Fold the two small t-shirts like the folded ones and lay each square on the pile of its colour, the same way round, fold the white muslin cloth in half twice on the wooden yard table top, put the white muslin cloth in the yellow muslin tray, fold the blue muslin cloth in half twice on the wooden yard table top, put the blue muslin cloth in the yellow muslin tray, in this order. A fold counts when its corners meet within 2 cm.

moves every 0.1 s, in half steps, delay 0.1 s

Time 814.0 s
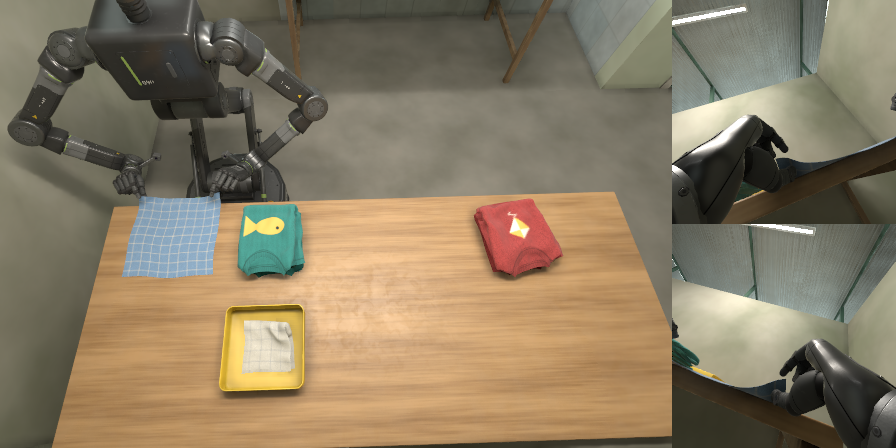C565 R340760400551515415501401483013t515527624i515567626m506543574r490540566l479539560e255728447 L401760401456515411500598517012t515472624i515434626m506457574r490460566l478461559e481739481

hold
hold
R502500496
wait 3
R500498498506500500500 L500498498504500500500
R500498498512500501500 L500498496510500500500
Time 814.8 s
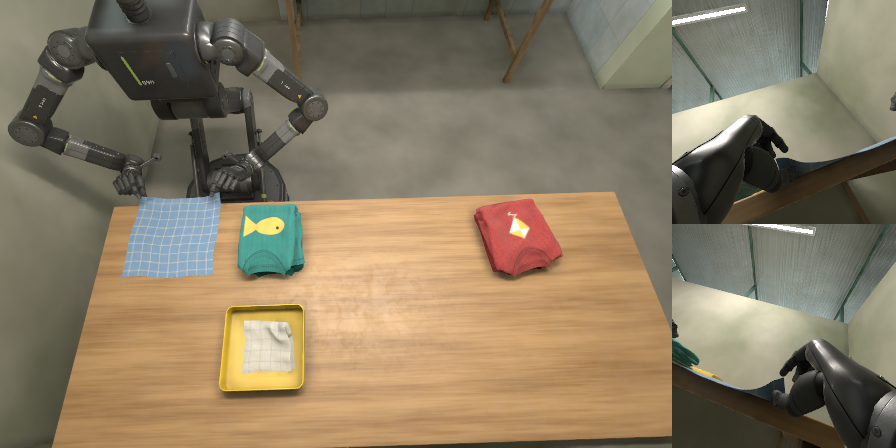C565 R340760399551515415500401483013t515527624i515567626m506543574r490540566l479539560e256728447 L401760401456515411500598517012t515472624i515434626m506457574r490460566l478461559e481739481

R500498496518500501500 L500496496518500501500
R498498494524500503500 L502496494526498501500
R498496492530500503500 L502496492530498501500
R500494492534500502500 L500496492532500502500
R502496492532500502500 L500496494532500502500
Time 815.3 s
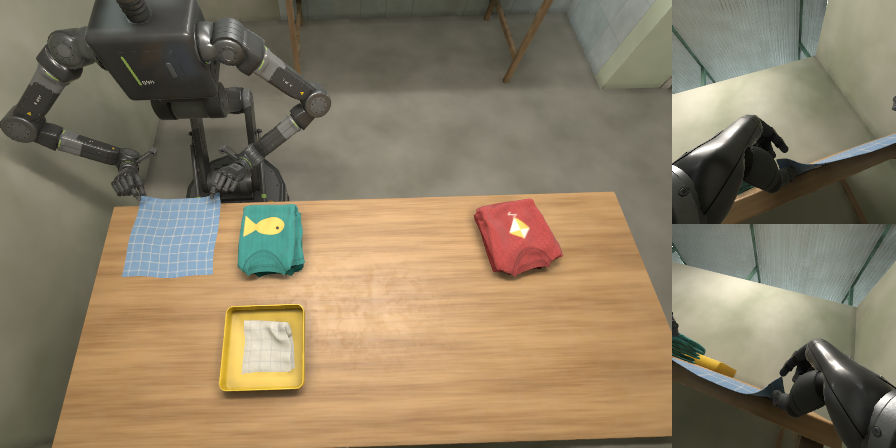C565 R340760399550531419502406465013t515527624i515567626m506543574r490540566l479539560e252723448 L401760400457531415499594535012t515472624i515434626m506457574r490460566l478461559e484737483

R500496492528500501500e486476497 L500498494528500501500t501501500
R500498494520500501500e490480496 L500498494522500501500
R500498496514500501500 L500498496514500501500
R500500498508500500500 L500498498508500500500
hold
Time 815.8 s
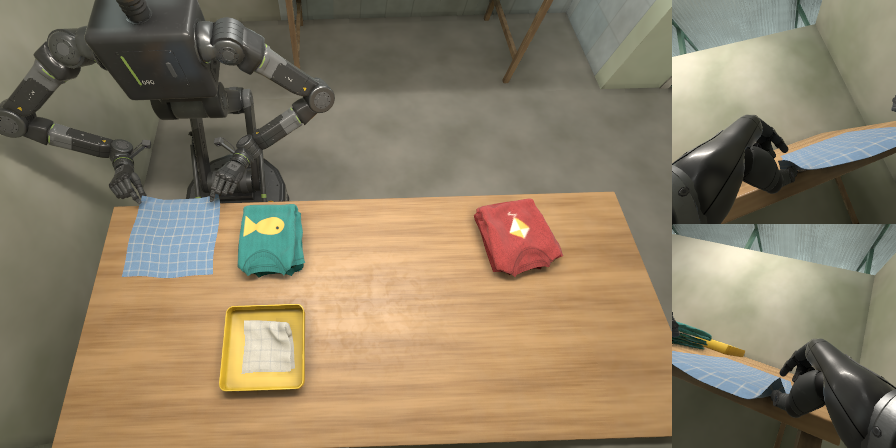C565 R340760398550548428502416445013t515527624i515567626m506543574r490540566l479539560e248718448 L401760399456548424498584555013t515473624i515434626m506457574r490460566l478461559e487733485

hold
R500498498
hold
hold
R500498496
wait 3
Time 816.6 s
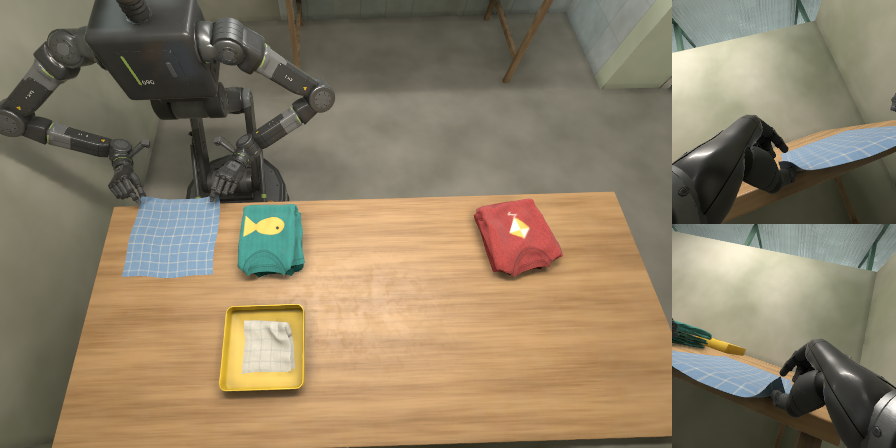C565 R340760397550549429502417444013t515527624i515567626m506543574r490540566l479539560e248718448 L401760399456549425498583556013t515473624i515434626m506457574r490460566l478461559e487733485

R500502500t500501500i500498500 L500502500i500502499
R500504502t500506499i500493498m500500499r500500499l500500499 L500504502t500495499i501506498m500500499r500500499
R500506504t500502500i500497500m500500501r500500501l501500500 L500506502t500498500i500503500m500499500r499500500
R500506504t500504500i500496500m500500501r500500501l501500500 L500506502t500496501i500502501m500500501
R500506502i500498501 L500506502t500497501i500501501m500500501r500500501
R500506502t500503500i500495500 L502504504t499496500i500505500
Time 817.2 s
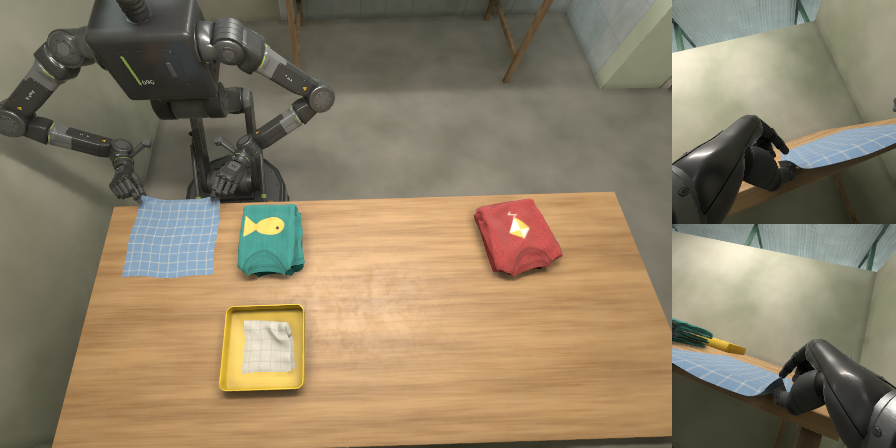C565 R340761398550549429502417445007t515531624i516562625m506543575r490540566l479539560e248718448 L401761400456549425498583556008t515470625i516438626m506456574r490460566l478461559e487734485

R500506502t500504500i500495500 L502504504t499494500i500506500
R500504502i501494500 L500504502t500494500
R500502502t500504500i501494500 L500504500t500495500i501506500
Rt500504500i501494499 Lt500494500i501506500
Ri501494499 Lt500495500i501506499
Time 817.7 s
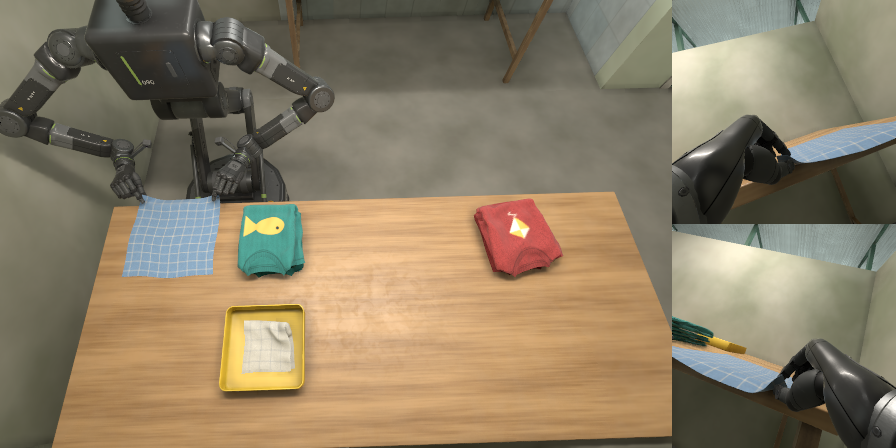C565 R340762399550549429502417444000t515536624i516554626m506543575r490540567l479539560e248719449 L401762401456549425498583556000t515462625i516445626m506457575r490460566l478461559e486734486

Rt500504500i501495499 Lt500494500i501506499
Rt500505500 Lt500492499i501507498
Rt500506500 Lt500492499
Rt500506500i500499500 Lt501489496i502511497m500500499r500500499
Rt501510497i501490497m500500499r500500499l500500499 Lt502479493i503519493m500500497r500500497l501500498
